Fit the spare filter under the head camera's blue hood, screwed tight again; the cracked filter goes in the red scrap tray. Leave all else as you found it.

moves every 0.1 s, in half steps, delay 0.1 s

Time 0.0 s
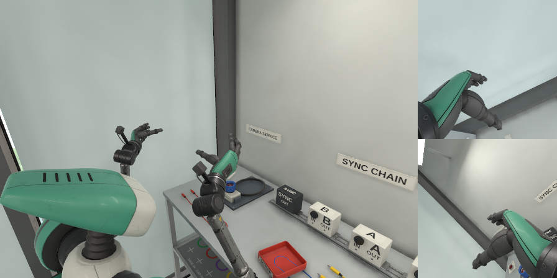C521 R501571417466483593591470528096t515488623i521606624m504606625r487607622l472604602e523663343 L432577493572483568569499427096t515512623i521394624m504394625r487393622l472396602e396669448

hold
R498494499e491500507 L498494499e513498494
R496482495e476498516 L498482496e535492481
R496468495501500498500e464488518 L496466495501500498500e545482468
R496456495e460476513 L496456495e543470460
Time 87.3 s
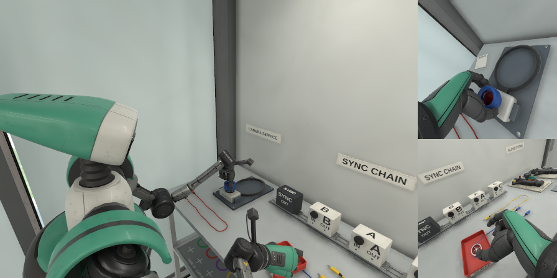C521 R549645379525564572595500468042t515508624i515585626m507544574r490540566l478539559e511602269 L519656494500600500485500401050t517487624i524423625m506421625r490460562l479460556e441643443

L496498502498618499500t497484498i499506499m500508499l501499498
L496498502498618499500t496488498i499505499m500506499r500499497l500499498
L495498501499618497500t496491499i499504500m500505499l500500498
L496498502499618497500m500507499l500499498
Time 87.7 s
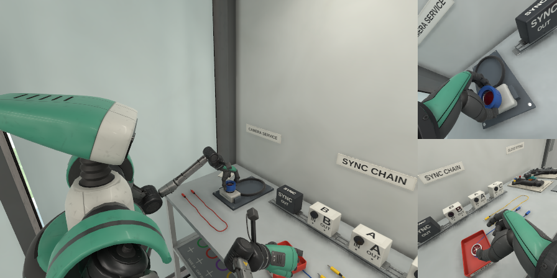C521 R549645379525564572595500468042t515508624i515585626m507544574r490540566l478539559e511602269 L519656493499600500414499449052t517487624i524421625m506420625r491460559l479459553e427644453

L496498502498618499500t497487498i499507499m500510498r499499499l500499499
L498500503498618499500t498483498i499510499m500512498
L498500503498620499500t498482498r499499499
L498498503498612499500t498482497r500499499
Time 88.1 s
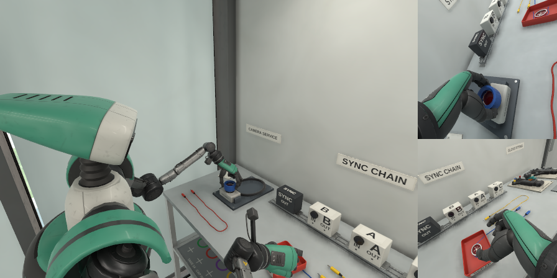C521 R549644379525564572595500468042t515508624i515585626m507544574r490540566l478539559e511602269 L519656493499600501406499533051t515487624i524422625m506420625r490458557l478458551e429634463

L498498503498600499500i499508499m500510498r500498499
L499500502498588499500t498484498
L500498500497558501500t498485498i499507499
L500498500499524502500t499486498m500509498
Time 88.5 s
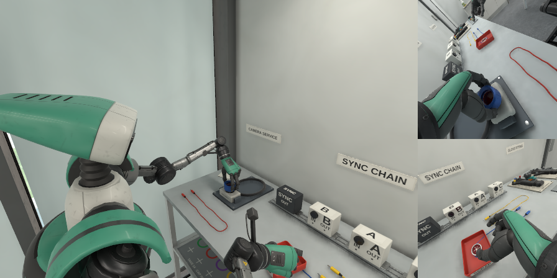C521 R549644380525564572595500468042t515508624i515585626m507544574r490540566l478539559e511602269 L518656493500600500454500589051t515487624i524422625m507420625r490457556l478458551e445617468

L502498501500506500500
hold
hold
L502498501500498500500t499487498i499506499m500508498
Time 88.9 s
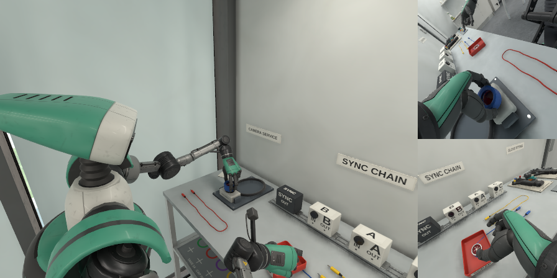C521 R549644380525564572595500468042t515508624i515585626m507544574r490540566l478539559e511602269 L518656494500600500464500593051t515487624i524422625m507420625r490457556l478458551e448612467

L502498501500492500500t500494500i500502500m500503500
L501498503500460500500t500501500i500499500m500499500
L501498503500426500500i500499500m500499500
L499500502500408500500t499501500i499498500m500498500
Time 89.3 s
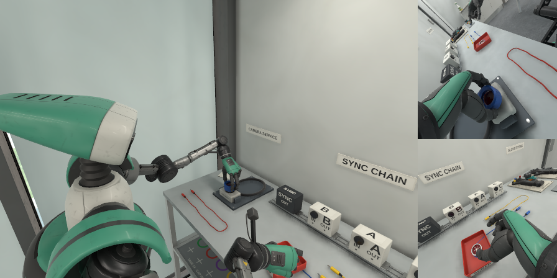C521 R549645379525564572595500468042t515508624i515585626m507544574r490540566l478539559e511602269 L518656494500600500446500584054t516489624i525420625m507419626r490457556l478458551e445616468

L499500502500400500500t500502500i499498500m500498500e426580479
L499500502500396500500t500503500i500497500m500497500
L500498500500394500500
L501498498500394500500i500498500
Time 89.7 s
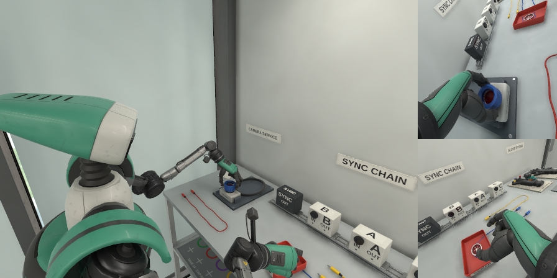C521 R549644380525564572595500468042t515508624i515585626m507544574r490540566l478539559e511602269 L518656494499600500403499524060t515491624i525417625m507416626r490457556l478458551e429633464

L501498498500396500500r500501502l500501501e483542459
L501500498500396500500t500499500r500502504l500500503
L503500499500396500500r500501504l500501504
L503500499502396501500i499500500r500501504
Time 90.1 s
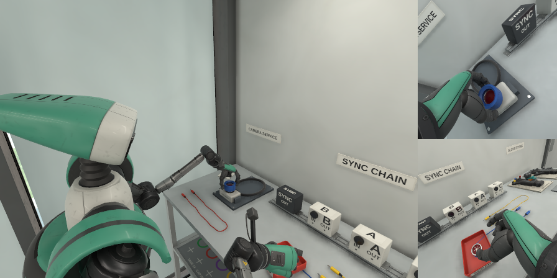C521 R549644380525564572595500468042t515508624i515585626m507544574r490540566l478539559e511602269 L518656494500600499414500449061t515492624i524415625m507415626r490458559l478459553e424642456

L503500499501394503500m499500500r500500504l501502504
L503500499501394503500
L504500498501396503500r500500502l501501503e572478478
L504500498501396503500r500500502e574462489
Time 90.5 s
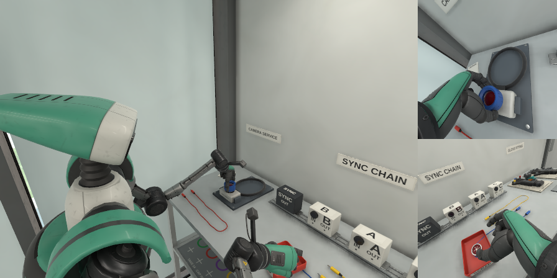C521 R549644380525564572595500468042t515508624i515585626m507544574r490540566l478539559e511602269 L519656494501600500475500403061t515492624i524415625m506415626r490459563l479461558e435644447

L502500501501394503500l500500501
L502498501499396502500r500501501
L501498503499398502500t501498500r500501501e598432456
L501498498500426504500e579440454
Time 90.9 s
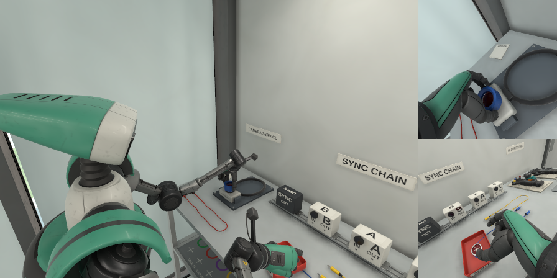C521 R549644380525564572595500468042t515508624i515585626m507544574r490540566l478539559e511602269 L519656495502600500551500414063t514493624i523415625m506415626r490459565l479461559e452635443

L502500492500468504500t501496501
hold
Lt500499500
Lt500502500m500501500
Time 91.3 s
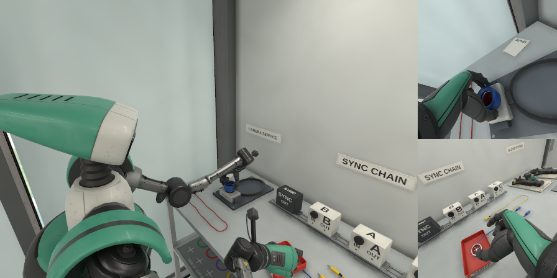C521 R549645380525564572595500468042t515508624i515585626m507544574r490540566l478539559e511602269 L519656495500600501570500428060t515491625i523415625m506415626r490460566l479461559e462627438

Li500505500m500505500
L499500497500502500500
L499500497500504500500t500501500i500505500m500505500
L498498499500504500500t500496500i500501500m500502500
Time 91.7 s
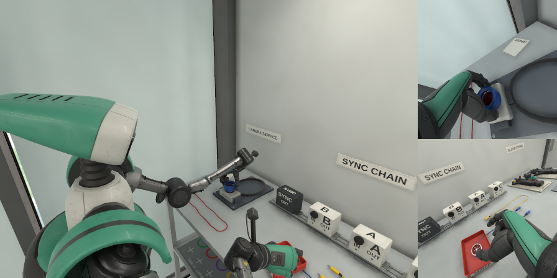C521 R549645380525564572595500468042t515508624i515585626m507544574r490540566l478539559e511602269 L519656494500600501569501428058t515492625i523420625m506420626r490460566l479461559e462627438

L498498499498532499500t501484498i500506499m500507498r500500498l500500499
L500500500498578499500t502471495i499513498m500513496r500500497l501500497
L498500499500608500500t502464492i499516497m500517495r500500497
L497498501501616498500t501469494i499514498m500516496r500500497l501499497e404566528
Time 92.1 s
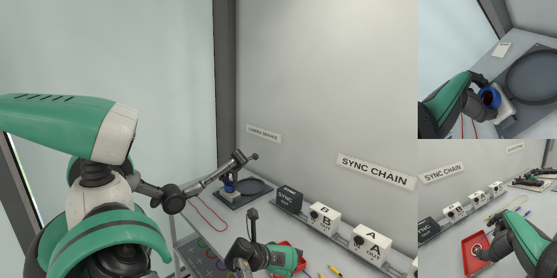C521 R549645379525564572595500468042t515508624i515585626m507544574r490540566l478539559e511602269 L519656494500600500536500407051t516488624i524423625m506422625r490460563l479461557e456634437

L497498501501618498500i498516498m500518496r500500497e392544559
L497498501500618500500t499474495i498513498m500514497r500500497l500500498e397524566
L496498500500618500500t498479496i499510498m500512497r500500497l500500498e409506562
L496500500498618499500t497484498i499508499m500509498l500499498
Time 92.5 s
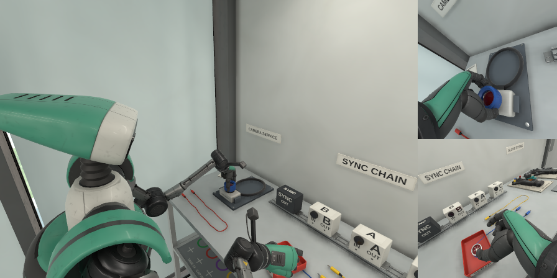C521 R549645380525564572595500468042t515508624i515585626m507544574r490540566l478539559e511602269 L519656494500600500451500413050t517488625i524423625m506422625r490460560l479460554e435644447

L496500500498618499500t497488498i499506499m500507498r500499498l500499498
L496498500498618499500t497491499i499505500m501507499r500499498l500499498
L495500501498618499500t497492500m501507499
L496500502496616500500t498490499i499507499m500509498r499499499l500499499
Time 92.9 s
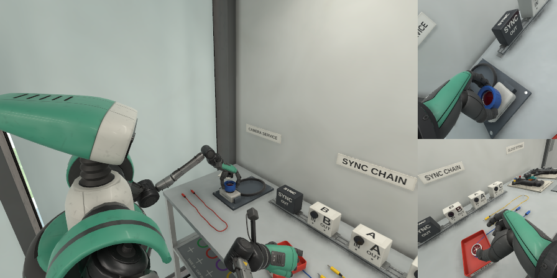C521 R549645379525564572595500468042t515508624i515585626m507544574r490540566l478539559e511602269 L519656493499600501402500482052t516488624i524422626m506420626r490459557l478459552e424641458

L496500502496616500500t499488499i499508499m500510498e548444536
L496500502497618501500t499485499i499509499m500511498r500498499
L498500503498610499500t500484498m500512498
L498500503498598499500m500511498
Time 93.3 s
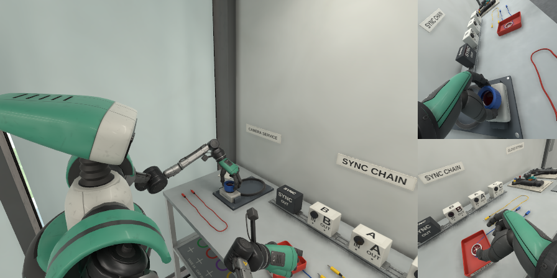C521 R549644379525564572595500468042t515508624i515585626m507544574r490540566l478539559e511602269 L519656493500600501423499564051t515488625i524423625m506421626r490457556l478458551e433629466

L499500502497586501500t499484498m500510498
L499498502499554502500
L499498502499520502500t498486498i499507499m500509498
hold
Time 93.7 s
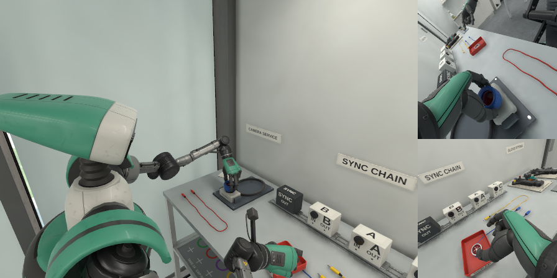C521 R549645380525564572595500468042t515508624i515585626m507544574r490540566l478539559e511602269 L518656493500600500463500593051t516488625i524423626m506422626r490457556l478458551e447613467

Lt498487499
Lt499490499i499505499m500507498
Lt500496500i500502500m500503500
L501498503500494500500t501500500i500499500m500499500
L501500503500462500500t500501500i500499500m500499500
